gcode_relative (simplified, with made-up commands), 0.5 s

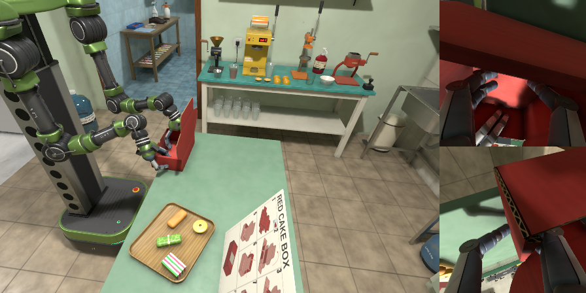R 525 -148 813, 55 21 -81, 3 96 27, 3, tips 0 -10 141, 12 9 144, -12 11 147. L 530 5 803, -1 -34 -94, 99 12 -5, 50, tips 0 34 146, 12 -33 147, -12 -33 146. Base. Camera 832 -905 1534, -7 79 -61, 99 12 4

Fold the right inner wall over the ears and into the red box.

T1 G91 G1 X-0.1 Y0.6 Z-2.9 A-5.1 B0.0 C-0.3 S0.0
T1 M100 (thumb) 0.0 2.3 -1.7
T1 M100 (index) 0.0 -1.4 -0.1
T1 M100 (middle) 0.0 -0.7 -0.4
T2 G91 G1 X0.0 Y0.0 Z0.0 A0.0 B0.0 C0.0 S60.6
